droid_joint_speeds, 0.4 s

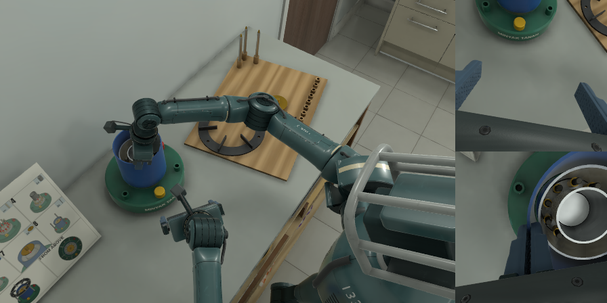R joints 94 41 -79 63 84 -89 9, 625 -318 195, 24 6 -97, 22 -98 -1, 3. L joints 103 12 -85 94 -90 58 -159, 462 -143 260, 27 -59 -76, -91 -42 1, 110. Torso joints 374. Base. Camera 358 297 1127, 2 -59 -81, -100 -6 2

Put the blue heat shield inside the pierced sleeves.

[-0.08, 0.01, 0.00, 0.03, -0.03, 0.08, 0.01, 1.00, 0.00, 0.00, 0.00, -0.01, 0.00, 0.00, 0.00, 0.00, 0.000, 0.000, 0.000, 0.000]
